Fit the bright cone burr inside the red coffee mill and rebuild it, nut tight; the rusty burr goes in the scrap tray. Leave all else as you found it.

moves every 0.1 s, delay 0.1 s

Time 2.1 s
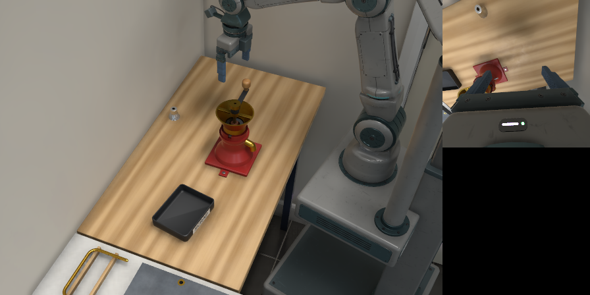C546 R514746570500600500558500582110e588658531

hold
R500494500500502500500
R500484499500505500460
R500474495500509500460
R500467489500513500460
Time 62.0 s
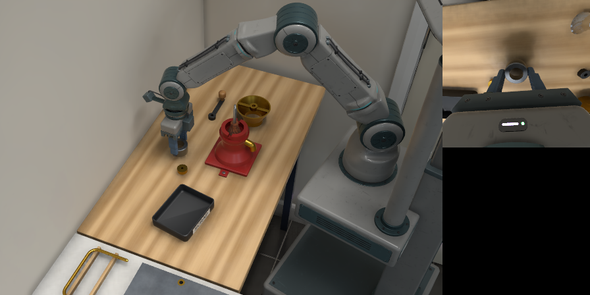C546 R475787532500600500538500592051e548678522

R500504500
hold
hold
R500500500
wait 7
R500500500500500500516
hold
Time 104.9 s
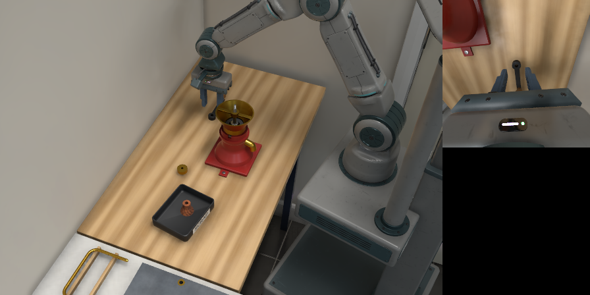C546 R499781568500600500408500538038e565670544

R499502500
R499509500
R500516501
R500520501
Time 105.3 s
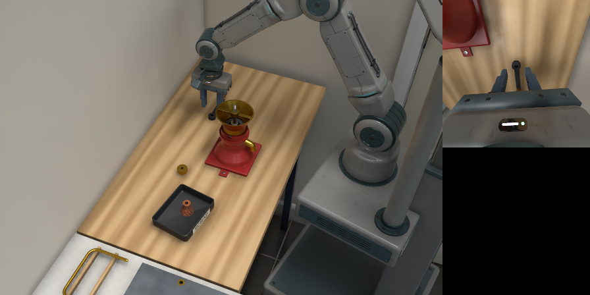C546 R498782568500600500408500539038e565670545

R500519500
R500516500
R500513500
R500507500
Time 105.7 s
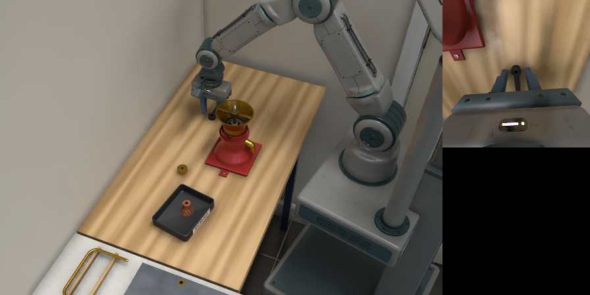C546 R498790568500600500408500539038e561673547

R500502500
hold
R500500500500500500462
hold
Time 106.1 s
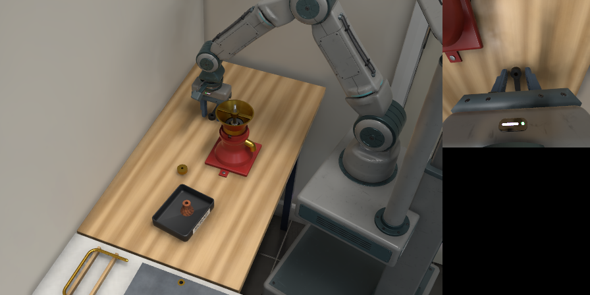C546 R498792568500600500408500539038e560674547

hold
hold
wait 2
R500491500
R500481500
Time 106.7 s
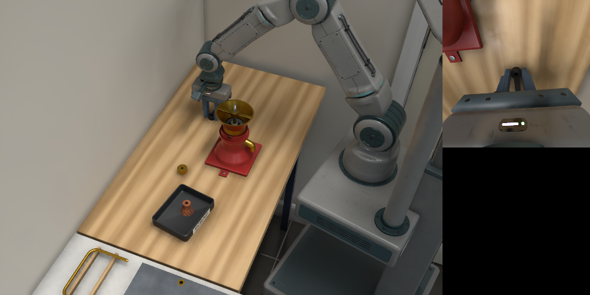C546 R498792568500600500408500538024e560674547

R501469500
R501460498
R503452494
R504449490
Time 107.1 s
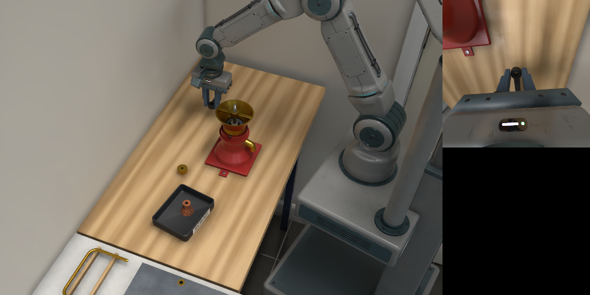C546 R499777568500600500408500539024e566670544

R506449485
R508451480500500500500
R511455473
R513459468
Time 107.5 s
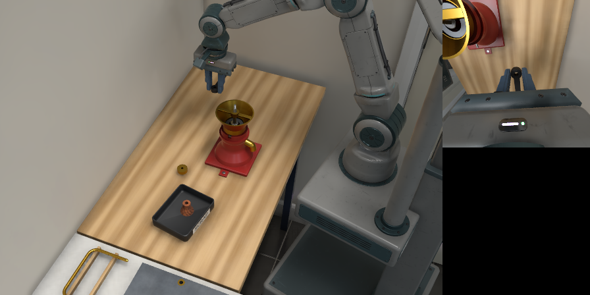C546 R501756561500600500408500539024e577663537

R516464463
R517469460
R518474457
R518480456
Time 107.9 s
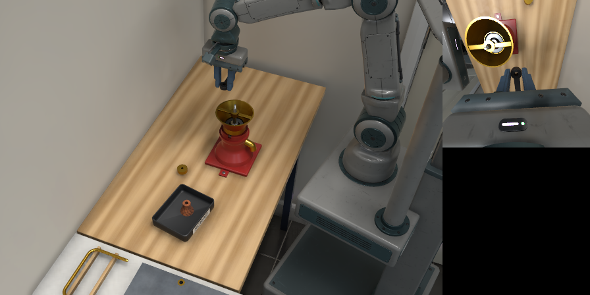C546 R508741544499600500408499539024e589657527

R516490462
R512499472
R506508484
R502511493
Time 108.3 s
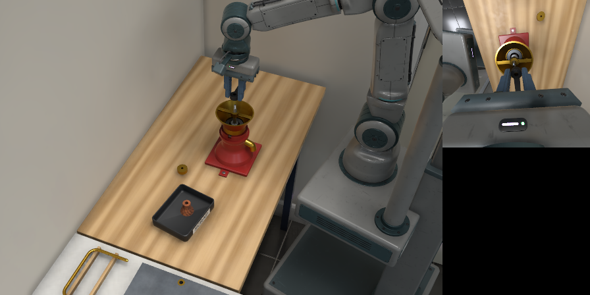C546 R514738530500600500408500539024e598656521

R500508498
R500503500
hold
hold
hold
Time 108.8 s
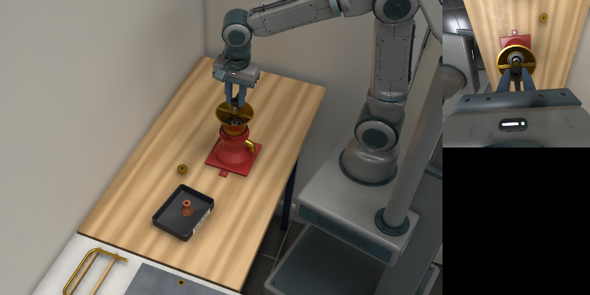C546 R515741529500600500408500539024e598656521

R500502500
R500504500
R500505500500499500500
R500504500
R500504501
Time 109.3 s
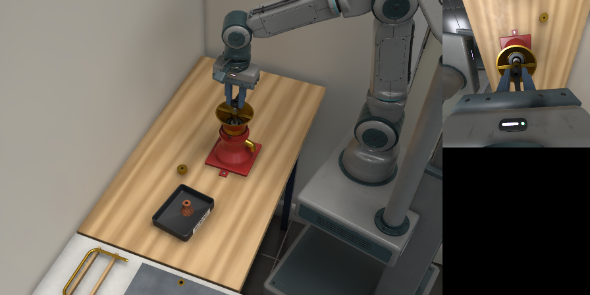C546 R515742529500600500408500538024e598656521

R500505501
R500505500
R500505500
R500505500
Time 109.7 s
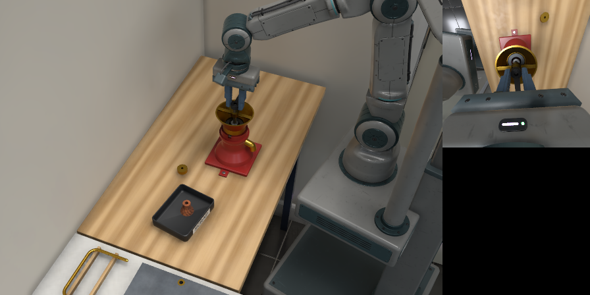C546 R514745529500600500407500538024e597656521

R500505500
R500504500
R500505500
R500505500
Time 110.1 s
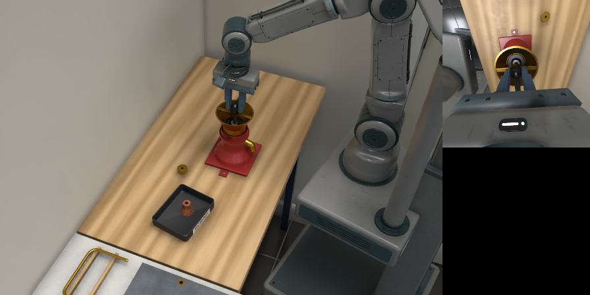C546 R514747529500600500407500538024e596656522

R500504500
R501502500
hold
hold
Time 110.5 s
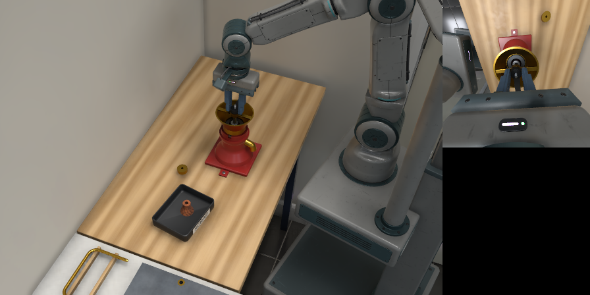C546 R514748529500600500407500538024e596656522

R500500500
hold
hold
hold
R500500500500500500514
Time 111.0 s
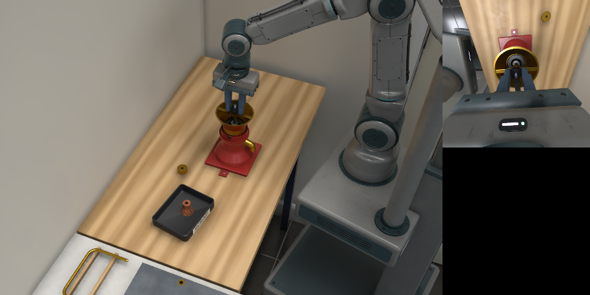C546 R514748529500600500407500538024e596656522

hold
hold
hold
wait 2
R500493500
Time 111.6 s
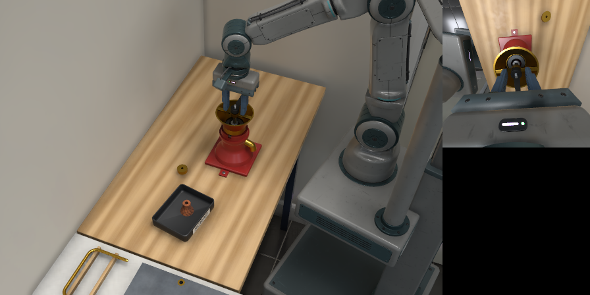C546 R514748529500600500407500538038e596656522

R500485500
R500477500500499500500
R497475498500497500504
R487480494500494500500
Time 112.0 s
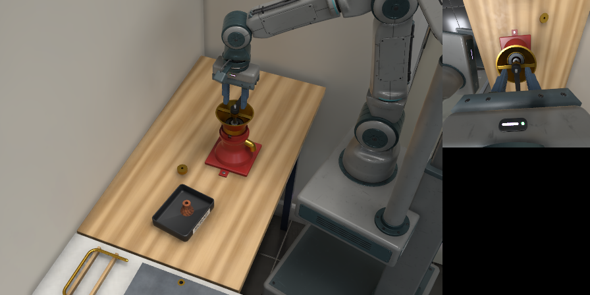C546 R514741529500600500407500537039e598656521

R476489490500492500500
R465500485500489500500
R458508482500486500500
R456517481500485500500
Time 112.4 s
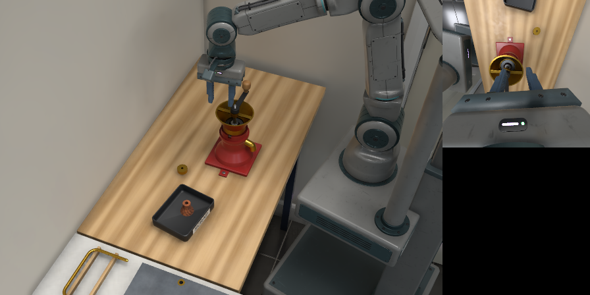C546 R503738524500600500403500524042e591657523

R457524481500485500500
R463532484500485501500
R468539486500485501500
R476544490500485501500
